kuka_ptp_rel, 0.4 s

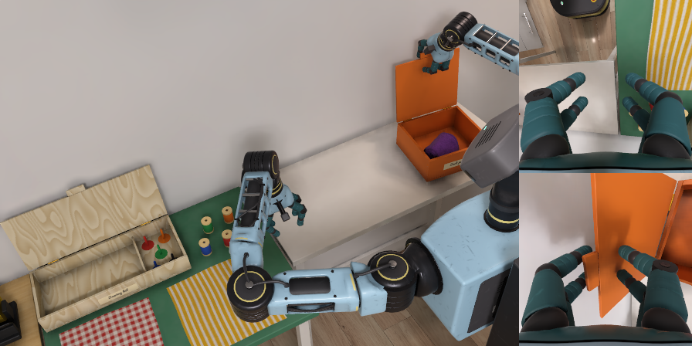R joints 111 37 -104 56 -91 64 26, 722 -329 1078, 61 -7 -79, -79 8 -61, 31, tips 19 -24 131, 19 24 131, -19 24 131, -19 -24 131. L joints 92 75 -78 109 104 -98 -59, 426 311 986, -2 -17 -98, 9 98 -17, 49, tips 18 32 131, 19 -33 131, -19 -33 131, -19 32 131. Torso joints 636. Base. Camera -434 621 2042, 69 -21 -69, -40 -91 -12

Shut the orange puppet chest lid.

R: PTP_REL {A1 1.56, A2 2.92, A3 -0.37, A4 5.63, A5 -1.06, A6 0.84, A7 2.72}
R: GRIP(4.7)
R: SET_thumb({thumb_x 0.0, thumb_y 10.4, thumb_z -2.9})
R: SET_index({index_x 0.0, index_y -15.6, index_z -5.1})
R: SET_middle({middle_x 0.0, middle_y -15.4, middle_z -5.1})
R: SET_ring({ring_x 0.0, ring_y 15.4, ring_z -5.1})
